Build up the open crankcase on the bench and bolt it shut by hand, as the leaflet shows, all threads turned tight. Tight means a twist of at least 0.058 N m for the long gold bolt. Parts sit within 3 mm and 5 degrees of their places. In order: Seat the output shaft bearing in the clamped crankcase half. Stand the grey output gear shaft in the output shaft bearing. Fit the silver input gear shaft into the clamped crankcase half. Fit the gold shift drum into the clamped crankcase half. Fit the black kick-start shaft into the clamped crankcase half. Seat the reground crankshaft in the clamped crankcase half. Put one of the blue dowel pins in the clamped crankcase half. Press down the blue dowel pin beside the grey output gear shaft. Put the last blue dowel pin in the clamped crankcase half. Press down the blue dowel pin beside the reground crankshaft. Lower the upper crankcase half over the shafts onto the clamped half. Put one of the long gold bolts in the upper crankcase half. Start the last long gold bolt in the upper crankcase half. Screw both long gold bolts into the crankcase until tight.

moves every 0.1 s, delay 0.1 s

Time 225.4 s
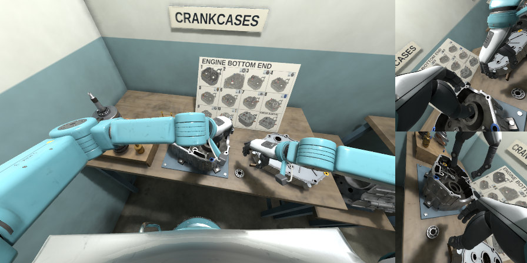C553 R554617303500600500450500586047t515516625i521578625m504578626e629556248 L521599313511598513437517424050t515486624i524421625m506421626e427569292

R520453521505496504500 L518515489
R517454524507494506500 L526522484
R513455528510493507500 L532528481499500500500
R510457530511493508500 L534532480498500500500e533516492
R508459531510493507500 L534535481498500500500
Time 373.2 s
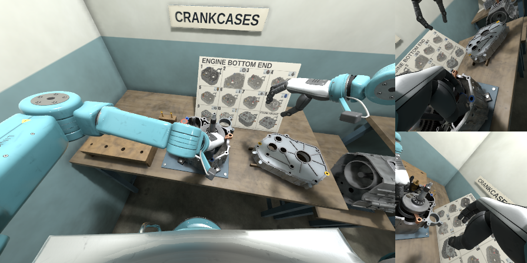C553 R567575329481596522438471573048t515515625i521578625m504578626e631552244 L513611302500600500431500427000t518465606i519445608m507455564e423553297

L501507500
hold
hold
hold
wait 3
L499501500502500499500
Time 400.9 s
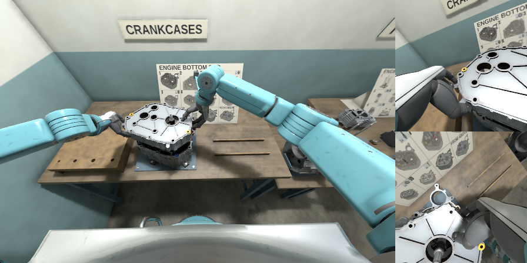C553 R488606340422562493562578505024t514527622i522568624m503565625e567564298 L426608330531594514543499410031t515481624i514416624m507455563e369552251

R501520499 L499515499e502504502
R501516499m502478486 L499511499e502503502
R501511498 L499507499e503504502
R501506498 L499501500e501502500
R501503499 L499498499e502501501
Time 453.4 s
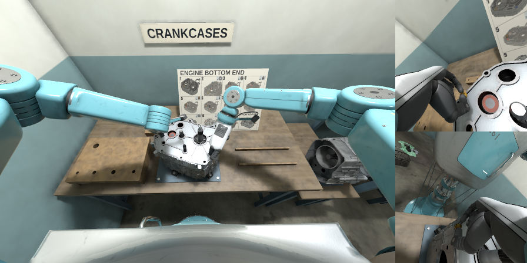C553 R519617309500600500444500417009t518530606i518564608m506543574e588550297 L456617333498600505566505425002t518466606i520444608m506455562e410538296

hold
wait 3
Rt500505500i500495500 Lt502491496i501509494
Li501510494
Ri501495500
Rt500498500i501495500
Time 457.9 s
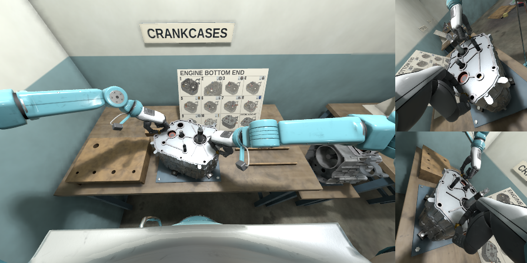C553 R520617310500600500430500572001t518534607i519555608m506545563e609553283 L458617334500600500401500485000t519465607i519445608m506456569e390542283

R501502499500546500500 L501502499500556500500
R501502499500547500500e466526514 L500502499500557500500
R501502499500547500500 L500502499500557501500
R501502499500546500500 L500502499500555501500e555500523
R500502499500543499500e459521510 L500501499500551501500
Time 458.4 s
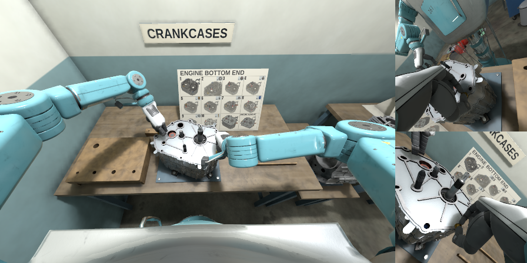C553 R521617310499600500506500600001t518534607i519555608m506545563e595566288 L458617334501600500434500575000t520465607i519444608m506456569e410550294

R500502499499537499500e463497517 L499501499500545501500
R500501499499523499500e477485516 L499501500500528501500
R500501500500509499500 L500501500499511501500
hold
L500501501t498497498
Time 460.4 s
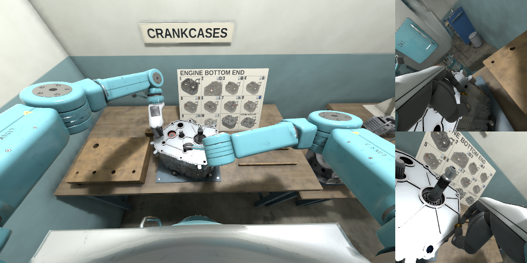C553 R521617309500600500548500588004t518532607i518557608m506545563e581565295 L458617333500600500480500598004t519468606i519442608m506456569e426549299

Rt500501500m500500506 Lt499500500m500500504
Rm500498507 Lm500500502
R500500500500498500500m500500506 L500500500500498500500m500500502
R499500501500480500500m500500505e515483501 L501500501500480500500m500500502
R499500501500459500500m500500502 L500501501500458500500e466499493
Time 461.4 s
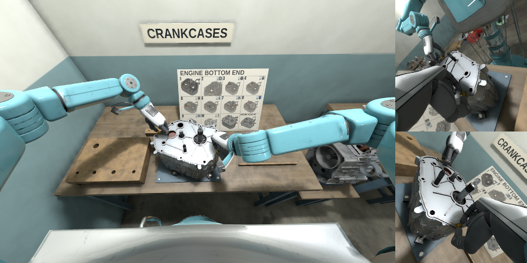C553 R520618309501600500452500588007t518531607i518563608m506543574e601551289 L458617334499600500407499536007t518469606i518437608m506456574e403548291

R498499499499449501500 L499500501501449499500e467483478
R498498501500458501500 L499500501501457499500
R499498502500469501500 L499499500500469499500e489478492
R500500501499476501500 L499499500500476499500
R500500501500479500500e483474509 L499500500500478500500e501476501
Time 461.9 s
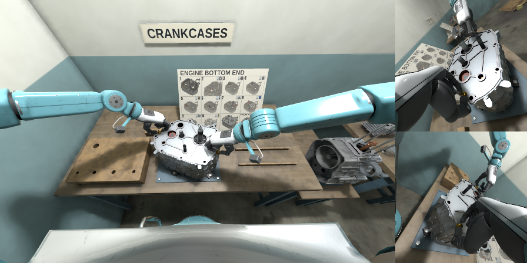C553 R520617309500600500405500530007t518531607i518563608m506543574e604534288 L457617334500600500407500463007t518469606i518437608m506456574e389540282

R499500502501480500500e492496505 L499500500500479500500
R499500500500478500500 L500500500500479500500e501485500
R500500499499476500500e507531497 L501500499499477499500e494504496
R499499498500475500500e505535497 L500500499499476499500e490520492
R499500498500476500500 L499500500500475500500e490528491
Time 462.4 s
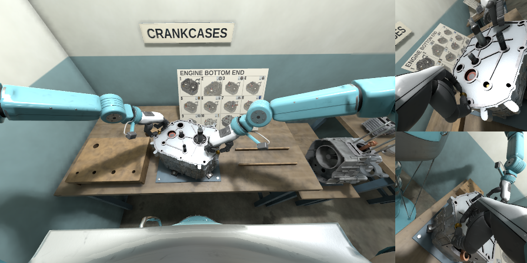C553 R519617310500600500400500491007t518531607i518563608m506543574e601535291 L457617334500600499429500430007t518469606i518437608m506456574e388532282

R499500499500475500500 L498500502501474500500e494530493
R500501499500465500500 L498500501500465500500
R500501499500453500500 L498500500500453500500
R499500499500446500500 L499499500501446500500
R500500498500444500500e455505519 L499500500501444500500e532516523
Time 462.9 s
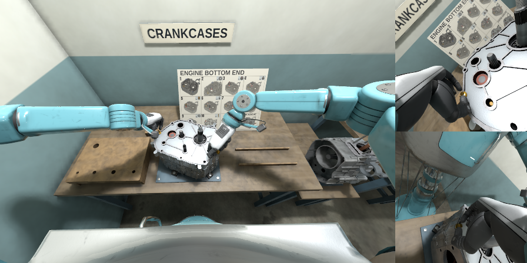C553 R519617309500600500420500440007t518531607i518563608m506543574e595546294 L456617334500600499477499403007t518469606i518437608m506456574e387546280

R501500498500444500500 L500500499500444501500
R501500499500445499500e454497513 L500500498500445501500e542510526
R501500500500462499500 L501500498500462501500
R500500500501484499500 L501500499500484501500
hold
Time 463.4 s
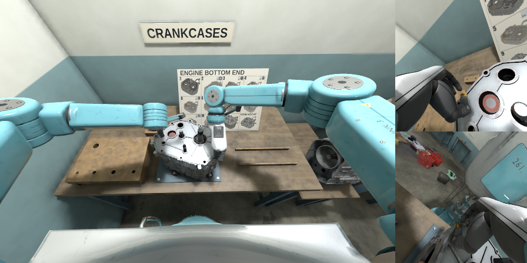C553 R519617308500600499500499400007t518531607i518563608m506543574e573547301 L456617334501600501564500423007t518469606i518437608m506456574e404552291

hold
Rt500502500i500498500 Lt500498500i500502500
Rt500505500i501494500 Lt500495500i501505500
hold
Rt500501500i501494500 Lt500499500i501505500
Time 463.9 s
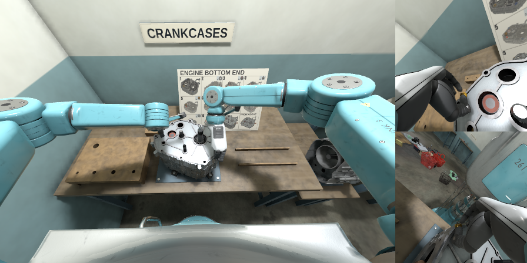C553 R519617308500600500502500400004t518533607i518561608m506543574e573546301 L456617333500600501566500425005t518467606i518439608m506456574e405553291

Rt500498499i501494499 L499500500t500502500i500505500
Ri500494499 Li500505500
Rt500502498i500498498 Li500505500
Rt500504498i500498497m500500498 Lt500497499i500502499
Rt501505499i501497498m500500497 Lt500496498i501503497m500500498
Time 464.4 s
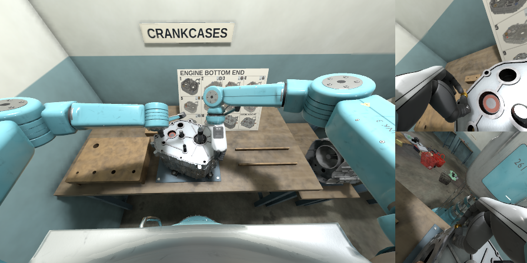C553 R519617308500600500502500400001t517533606i519555608m506543574e573546302 L456617334500600501566501425002t518468607i519446609m506456574e405553291

Rm500500497 Lt500495498i501503497m500500497
R501500500500501500500i501495498m500500497 L500501500500501500500t500495498i501505497m500500497
R500501501500518500500t500503499 L500501501500518500500i501506497m500500497
R500501501500540500500e532502492 L500501502500540500500t500495498i501507497m500500497e471487485
R500501502500553500500 L500501502500552500500t500494497i501507496m500500497
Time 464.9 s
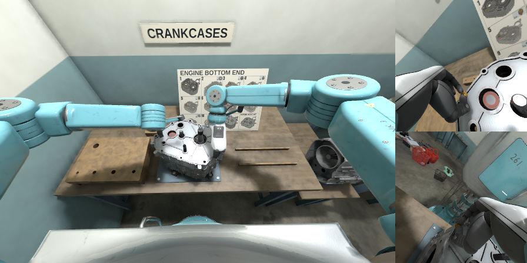C553 R519617308500600500485500401000t517534606i519555608m506543570e575547301 L456617334500600500551500414001t518466607i519445608m507456570e403552290

R500501502500556500500e546498484 L501501502500556500500e464483476
R501501502500556501500 L501501501500557500500t501493496i502508495m500500497
R501501502500556501500e542490480 L501502500499556500500
R501501501499547501500 L501502500500547500500t501491496i502509495m500500497
R501501501499536501500e519484490 L501501500500536499500e499478500
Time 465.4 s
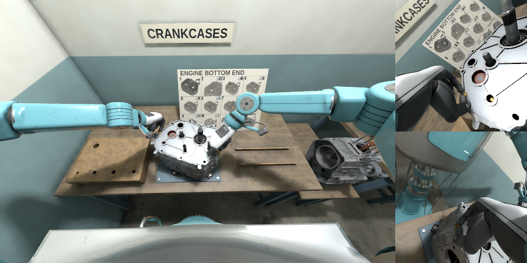C553 R519617309501600500409501459000t517534607i519555608m506543570e597545293 L457617334500600499457499410001t518466607i520445608m507456566e387543280

R501501501500529501500 L501501499500529499500t501491495i501510494m500499498
R501501501500527500500e506478497 L501501499500527500500
R501501501500526500500 L501501500500525500500
R501501500500524500500 L500501501500523500500e502507502
R501501499500523500500 L500501501500523500500e497523497
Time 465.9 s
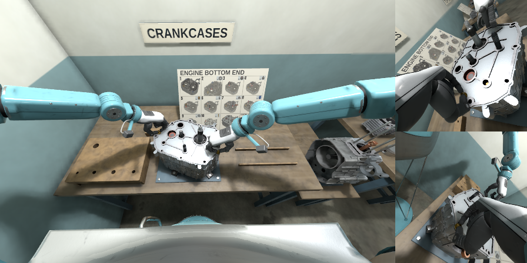C553 R519617310501600500400501505000t517534606i519555608m506543570e602534290 L457617334500600500420500440001t518466607i519445608m507455564e388533282

R501501499500523500500 L500501500500524500500e498528497
R501502499500524500500 L500501500500524500500i502510495m500500499e502527500
R501502499500531500500 L500501500500532500500
R501502499500541500500e508539492 L501501499500542500500
R502502500500550500500 L501501499500549500500
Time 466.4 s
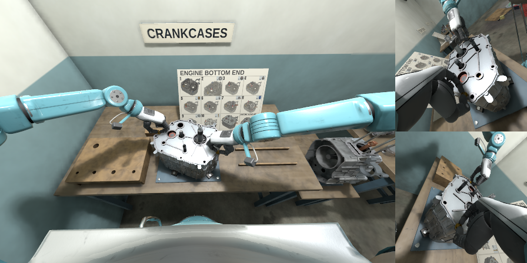C553 R520617310501600500416501555000t516534606i519556608m506543570e606539287 L458617334500600499401500490001t518466607i521445608m507455563e389546282

R502501500500554500500e482535507 L500501498500553500500
R502501499500556500500 L500502498501555500500
R501501499501557500500e459530518 L499502498501556501500
R501501499501557500500 L499502498500556501500
R501501498500557499500e450525514 L498502498500557501500e554496518
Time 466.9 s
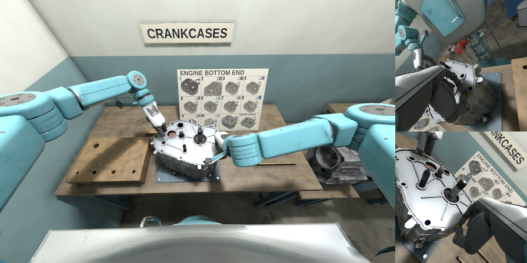C553 R520617310499600500499500600000t517534607i519555608m506543570e596557291 L458617334501600500435500576001t518466607i522445609m507455563e410551294

R500501498500544499500e459513512 L498501499500544501500
R500501499500522499500 L498501500500522501500
R500501500500507499500
Rt502503498m500500499 L499501500501501501500
Lt502490495i499510494
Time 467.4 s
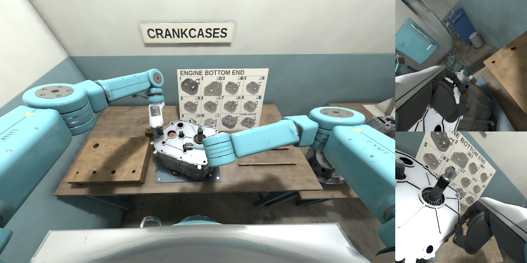C553 R521617309500600501548500588000t517534607i519555608m506543570e581563296 L458617333500600499480501598001t518466607i522445609m507455563e426550299

hold
L499501501
hold
hold
hold
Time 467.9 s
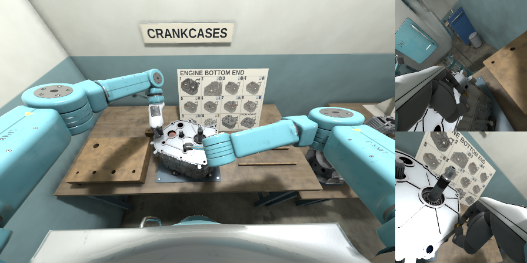C553 R521617309500600501548500588000t517534607i519555608m506543569e580563296 L458617333500600500481500598001t518466607i519445609m507455563e426550299

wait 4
Rt501502499i500498499 Lt501494497i501505497
Rt500501500i500499500 Lt500499500i500501500
Rt500499500i500501500 Lt500501500i500499500
Rt500498500i500502500 Lt500502500i500498500
Rt500497500i500503500 Lt500503500i500497500
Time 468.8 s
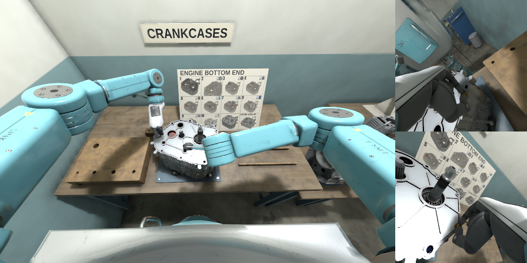C553 R521617309500600500548500588001t517533607i519556608m506543569e580563296 L458617333500600500481500598002t518467607i519444609m507455563e426550299

Rt500496500i500503500 Lt500504500i499497500
Ri499506500m500500501 Li499493500m500501504
Rt500499500m500500503 Lt500500499i499495500m500500506
Rt500502500m500500504 Li500497499m500500506
Ri500501499m500500504 Lm500500506
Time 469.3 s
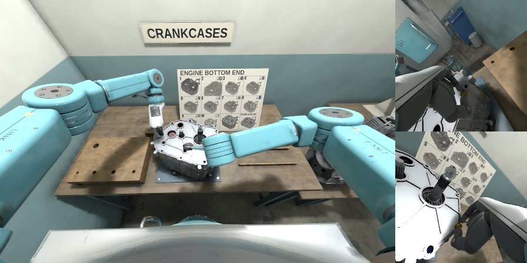C553 R521617309500600500548500588008t517529607i518563608m506543571e580563295 L458617333500600500480500598009t518470606i518437609m507456568e426550299

R499500500500490500500e506485503 L500500500500490500500t500499500m500501505
R499500501500468500500e522469502 L500500501500469500500
R500500502500452500500 L500501502500451500500m500500502
R500500501499445500500 L500500501500445500500
R499500500499444500500 L500500501500444499500e445497477
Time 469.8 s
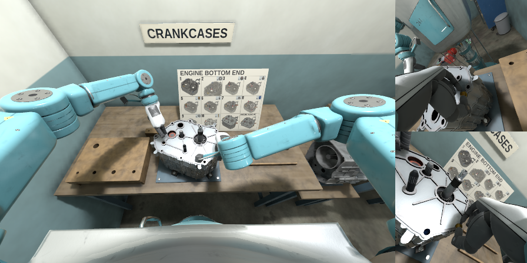C553 R521618309500600500501500600007t517531607i518563608m506543574e589554295 L458617334499600500436499577007t518469606i518437608m507456573e417551297

R498500500500443501500 L499499502500443499500
R498500500500443501500 L498499502500443499500
R499500499499443501500e511460495 L499500501501444499500e459486473
R499499500499452501500 L499500501501452499500e472479481
R498497503500470502500 L500499500500469498500
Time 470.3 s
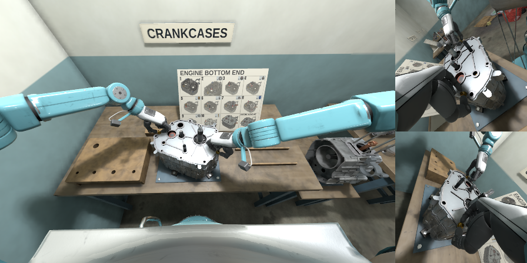C553 R520618309501600499415501553007t517531607i518563608m506543574e605539288 L457617334499600500401499487007t518469606i518437608m507456574e392547284

R499498502500484501500 L500499500500483499500
R500500500500489500500 L500500500500489500500
R500500500500489500500 L500500500500490500500
R499500499499489500500e478474507 L499501500500490500500
R499500499499489500500e475475507 L499500500500489500500e499495499
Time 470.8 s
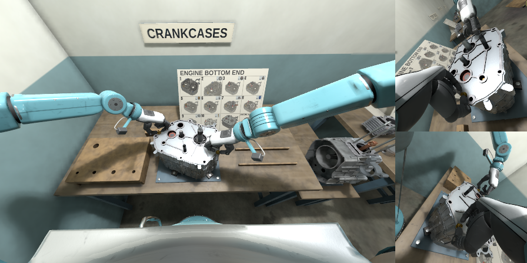C553 R519617309500600500403500526007t517531607i518563608m506543574e597524292 L457617334500600499409500458007t518469606i518437608m507456574e387541281

R498501501501490500500e492496503 L500499500500489500500e499489500
R499501502501490500500e519529496 L500501499500489500500
R501500501500489500500e529539492 L501499500500490500500
R502500500500487500500e520534493 L500500500500488500500e498499498
R500500499500481499500e512535495 L498500500500481500500
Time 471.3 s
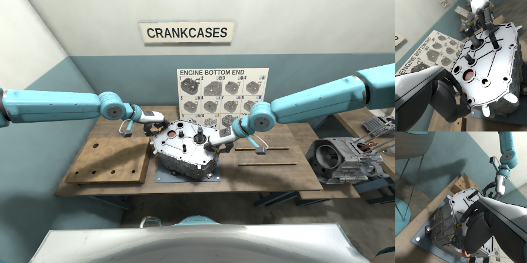C553 R519617309500600500400500507007t517531607i518563608m506543574e598527291 L457616334500600500419500441007t518469606i518437608m507456574e387536281

R499500499500474499500e506538497 L498501499500474500500e494512494
R501500499500470500500 L500500500500470500500
R500500499500465501500 L499501501500464500500
R499500499500455500500 L499499501501455500500
R499501498500447500500e462511519 L499499500501447500500e518518514
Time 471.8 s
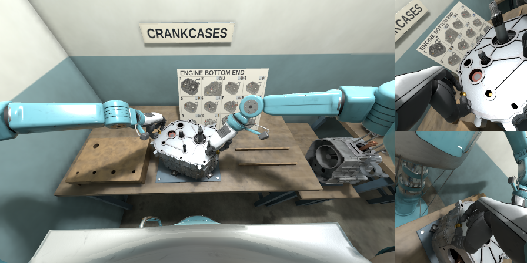C553 R519617309500600500411500455007t517531607i518563607m506543574e599543292 L456617334500600499461499408007t518469606i518437608m507456574e386543279

R500500498500444500500 L499499500501444499500
R500500499500444500500 L500500499501444500500e534515524
R501500499500444499500 L500501498500444500500
R501500499501454499500e462497510 L500500498500454501500
R501500500501475499500 L500501498499475501500
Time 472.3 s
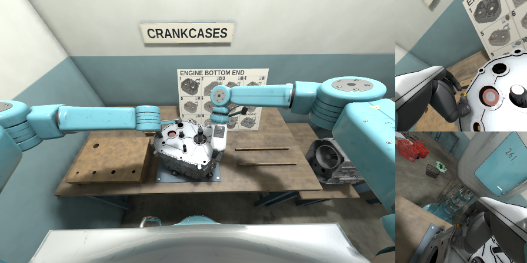C553 R519617308499600499489499401007t517531607i518563607m506543574e578547300 L456617334501600501555500417007t518469606i518437608m507456574e400552288

hold
hold
hold
Rt500504500i500495500 Lt499495500i500505500
hold
Lt500496500
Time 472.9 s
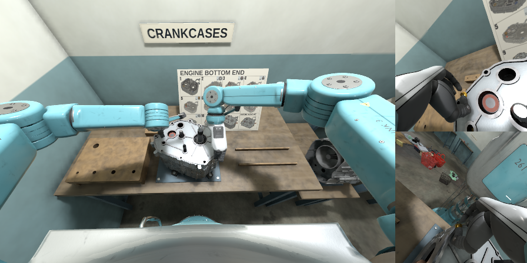C553 R519617308500600500502500400006t517532607i518562608m506543574e573546302 L456617333500600500566500425006t518468606i518438608m507456574e405554291

Rt500499500i500495500 Lt500502500i500505500
Rt500497499 Li500505500
Ri501495500 Li500505500
Rt500501499i500499499 L500500500t500499499i500501499
R500501500t501504499i501497498m500500499 Lt501496498i501502498m500500499
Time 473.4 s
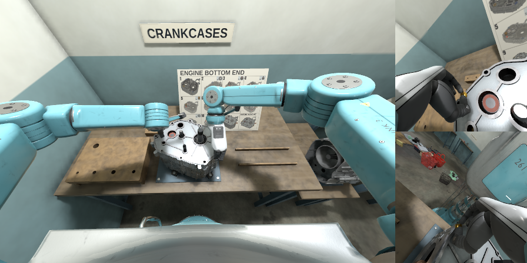C553 R519617308500600500502500400003t517532606i519556608m507543574e573546302 L456617333500600500566500425003t517468607i519445608m507456574e405554291

Rm500500497 Lm500500497
Rt501504499i501496498 Lt501496498i501504498
Rt500504498m500500497 Lm500500497
Rt500505498i500495498m500500497 Lt500496498i500506497m500500497
R500501500500510500500i501494497m500500497 L500501501500510500500i501506497m500500497
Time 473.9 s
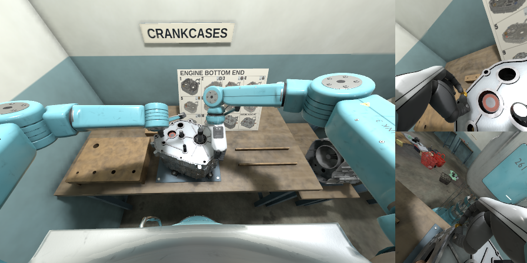C553 R519617308500600500502500400001t518534606i519556608m507543571e573546302 L456617333500600500566500425001t518466606i519444608m507456571e405554291

R500501501500531500500t501506497m500500497e525501494 L500501502500531500500t500495497m500500497e477488490
R499501501500549501500 L500501502500548500500t501494497i502507496m500500497
R500501502500556501500t501507497i501493496m500501498e546499485 L501501502500555500500e462483477
R500501502499557500500 L501501502500557500500t501493496i501508495m500499498
R501501502499557500500t501508496i501492495m500501498e542492481 L502501501500557500500
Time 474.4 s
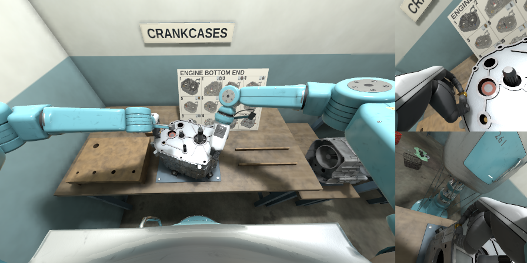C553 R519617309500600501446501416001t517534606i519556608m507544567e586546298 L456617334500600500513500401001t517466606i520444608m507456566e393549284

R501501502500551501500 L502501501500551500500t501492496i500509495m500499498e485478489
R501501501500540501500t501509495i502491495m500501497 L501501500500540500500
R501501501500532501500e514484492 L501501500500531500500e502479503
R501501501500529500500 L501501500500528500500
R501501501500527500500e501477499 L501501500500526500500
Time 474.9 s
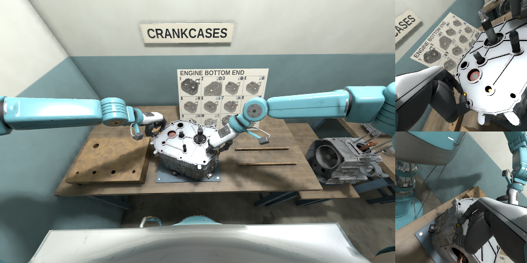C553 R519617309500600500402500482001t517534606i519556608m507545563e602540290 L457617334500600500436500423002t517466606i519444608m507455564e386538280

R501501501500525501500e497473501 L500501501500524500500e503503503
R501501500500523501500 L500501501500523500500e499518499
R500501499499522500500 L500501500500523500500e498525497
R500501499499522500500 L501501500500523500500e501525499
R500502499499526500500 L501501500500527500500e506528502
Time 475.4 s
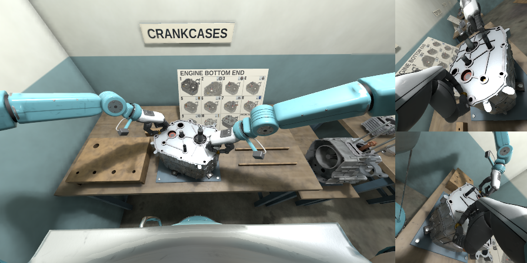C553 R520617310500600500403500526001t517534606i519556608m507545563e602531290 L457617334500600500409500458002t518466606i519444608m507455564e388541281

R501502499500537500500 L501501500500537500500
R501502499500548500500e502541495 L501501499500547500500
R501501500500554500500 L501501499500553500500
R501501500500556500500 L500501499500556500500
R501501499501557500500e462532517 L500501498500557501500e552502528
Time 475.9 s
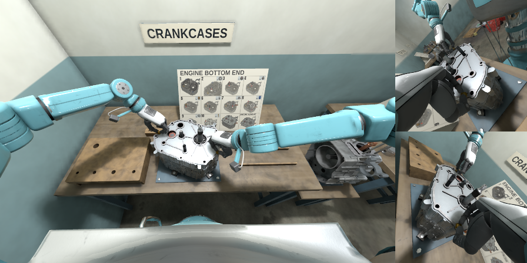C553 R520617310500600499444501583001t517534606i519556608m507545563e605549287 L458617334500600500404500527002t518466607i519444608m507455564e398551287

R501501499501557500500 L500501498500557501500
R501501499500556500500e451529515 L499501498500557501500e555495520
R500501499500551499500e453516514 L499501499500551501500
R500501499500532499500 L499501499499531501500
L499501500499512501500
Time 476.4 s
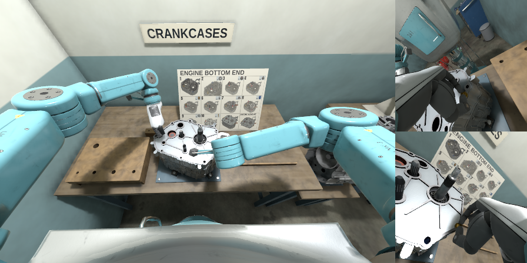C553 R521617309499600500531500595001t517534606i519556608m507545563e583562295 L458617333501600500463500593002t518466607i519444608m507455564e424550299

hold
hold
hold
hold
hold
hold
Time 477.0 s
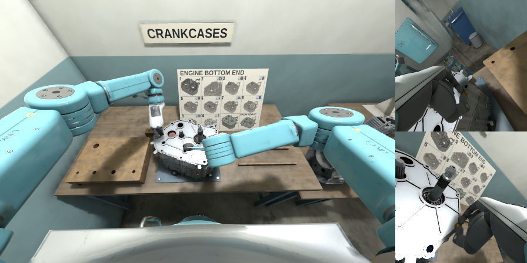C553 R521617309500600501548500588001t517534606i519556608m507545563e580563296 L458617333500600499481501598002t518466606i519444608m507455564e427551299

hold
Rt502507496i501493496 Lt500493496i501507496m500500499
Rt501502499i500498499 Lt500498499i500503499
Rt500499500i500501500 Lt500501500i500499500m500500501
Rt500498500 Lt500502500m500500501
Rt500497500i500502500 Lt500503500i500498500
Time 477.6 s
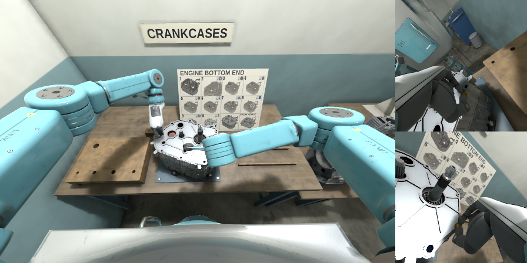C553 R521617309500600500548500588002t517534606i519556608m507545563e580563296 L458617333500600499481501598002t518466606i519444608m507455563e427551299

Rt500497500i500503500 Lt500503500i499497500
Rt500497500i500506500m500499502 Lt500503500i499496500
Rt500499500i499505500m500499505 Lt500501500i499495500m500501502
R500500500500497500500t500501500m500500506e501493502 L500500500500496500500t500499500m500501505
R499500501500478500500i499501500m500500506e515475504 L501500501501477500500m500501507
